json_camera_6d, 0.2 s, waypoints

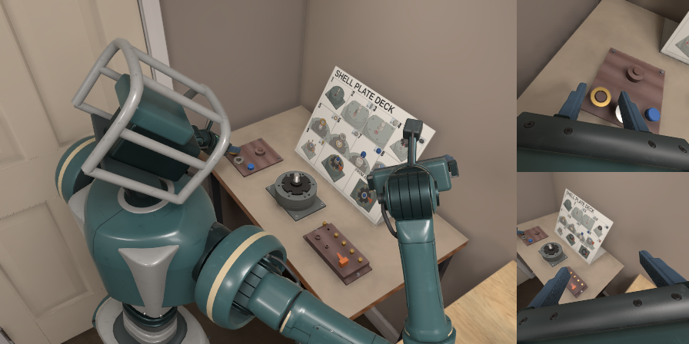R 276 -7 787, 33 -19 93, 91 -19 -36, 110. L -96 -92 1551, 55 8 83, 71 47 -52, 52. Base. Camera 1037, -1 -73 -68
{"right": {"position": [0.276, -0.007, 0.787], "rotation": [-0.247, -0.963, -0.110, 0.912, -0.192, -0.364], "gripper": 0.110}, "left": {"position": [-0.096, -0.092, 1.551], "rotation": [0.438, -0.876, -0.201, 0.711, 0.474, -0.519], "gripper": 0.052}, "base": [0.000, 0.000, 0.000]}

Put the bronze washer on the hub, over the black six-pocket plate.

{"right": {"position": [0.276, -0.007, 0.787], "rotation": [-0.247, -0.963, -0.109, 0.912, -0.192, -0.364], "gripper": 0.110}, "left": {"position": [-0.091, -0.085, 1.563], "rotation": [0.438, -0.877, -0.200, 0.712, 0.474, -0.519], "gripper": 0.052}, "base": [0.000, 0.000, 0.000]}
